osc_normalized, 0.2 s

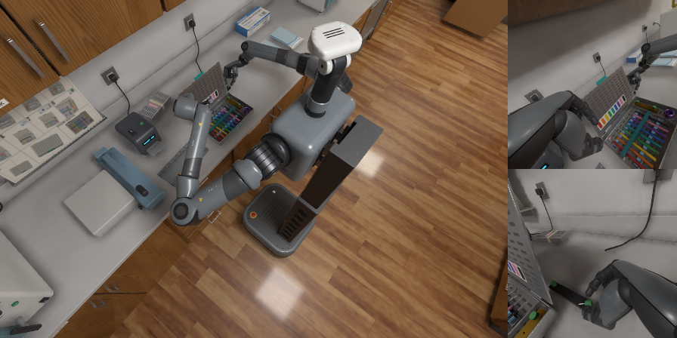R 662 -224 33, -31 60 -74, 95 27 -18, 7, tips 17 29 123, 25 61 124, 6 44 72, -13 41 64. L 495 140 253, -2 -27 -96, -93 35 -8, 11, tips 17 -27 123, 25 -65 125, 6 -44 75, -13 -40 67. Base. Camera -122 539 1121, 26 -36 -90, -76 -65 4

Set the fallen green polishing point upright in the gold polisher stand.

[-0.002, -0.003, -0.004, 0.000, 0.000, 0.007, 0.77, 0.001, -0.014, 0.007, 0.003, 0.016, 0.003, 0.000, 0.000, 0.013, 0.000, 0.000, 0.012, 0.000, 0.000, 0.000, 0.000, 0.000, 0.000, 0.78, 0.000, 0.000, 0.000, 0.000, 0.000, 0.000, 0.000, 0.000, 0.000, 0.000, 0.000, 0.000, 0.000, 0.000, 0.000]
